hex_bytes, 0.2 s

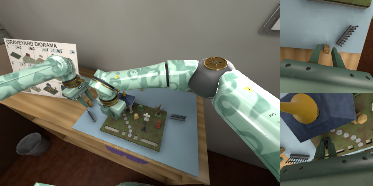R -113 435 246, 0 100 0, 87 0 -49, 11. L -267 435 326, 20 98 -10, -43 0 -90, 33. Base. Camera 1281, 0 74 67, 100 0 0

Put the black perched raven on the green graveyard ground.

8077FA818800800800FF07F7801812800800800B3A800800800
